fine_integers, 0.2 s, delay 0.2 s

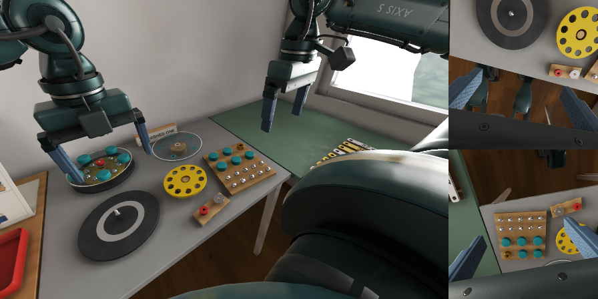R 274 -388 311, 0 0 -100, 0 100 0, 110. L 413 -56 277, 0 0 -100, 0 -100 0, 110. Base. Head -41 38. Camera 96 -57 489, 60 -52 -61, -65 -76 0
27413,-38757,31106,2,-31414,-18,11000,41334,-5598,27693,-31405,-6,21,11000,0,0,0,-7095,6582

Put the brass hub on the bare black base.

27362,-38725,31130,3,-31415,1,11000,41284,-5566,27717,-31417,-6,0,11000,4593,-2712,-663,-7095,6581
